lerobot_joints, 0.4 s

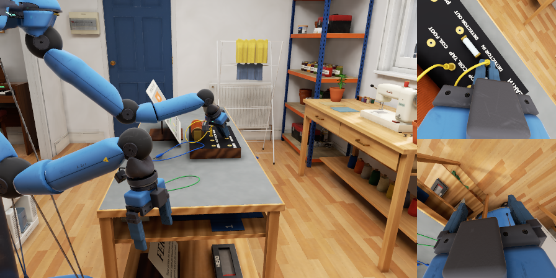R joints -9 28 86 0 -106 22, 612 -132 48, 14 2 -99, -23 -97 -5, 94. L joints 31 39 65 -17 -72 30, 638 621 77, 30 50 -81, 87 -50 1, 10. Torso joints 634. Base. Camera 892 -728 493, -23 92 -31, 97 24 1
{"right_j1.pos": -9.0, "right_j2.pos": 27.8, "right_j3.pos": 86.1, "right_j4.pos": -0.2, "right_j5.pos": -105.6, "right_j6.pos": 22.4, "right_grip.pos": 100, "left_j1.pos": 30.9, "left_j2.pos": 38.8, "left_j3.pos": 64.9, "left_j4.pos": -16.8, "left_j5.pos": -72.1, "left_j6.pos": 30.1, "left_grip.pos": 11, "t1.pos": 634.2, "forward.pos": 0.0, "left.pos": 0.0, "turn_left.pos": 0.0}

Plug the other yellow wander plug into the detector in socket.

{"right_j1.pos": -9.2, "right_j2.pos": 28.1, "right_j3.pos": 85.5, "right_j4.pos": -0.3, "right_j5.pos": -105.5, "right_j6.pos": 22.5, "right_grip.pos": 100, "left_j1.pos": 31.0, "left_j2.pos": 38.8, "left_j3.pos": 61.6, "left_j4.pos": -16.9, "left_j5.pos": -69.4, "left_j6.pos": 31.0, "left_grip.pos": 0, "t1.pos": 633.7, "forward.pos": 0.1, "left.pos": -0.1, "turn_left.pos": 0.0}
